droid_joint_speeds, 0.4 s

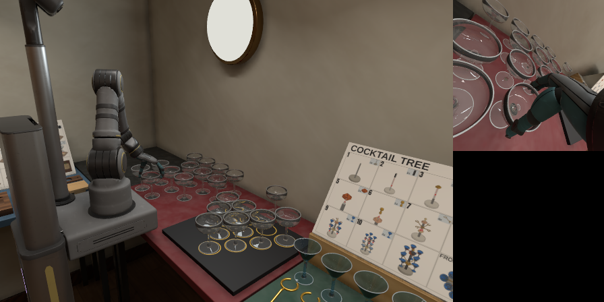R joints -56 17 4 127 -53 52 133, 315 227 919, 0 0 -100, 83 -55 0, 81, tips 12 -11 103, 17 83 105, 4 82 105. Torso joints 581. Base. Camera -242 -945 1447, 61 73 -31, 77 -64 2

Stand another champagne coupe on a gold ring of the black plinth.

[0.02, -0.13, 0.02, -0.01, 0.09, 0.08, -0.14, 0.25, 0.002, 0.069, 0.000, -0.001, -0.046, -0.006, 0.000, -0.031, -0.006, 0.000, 0.000, 0.000, 0.000]
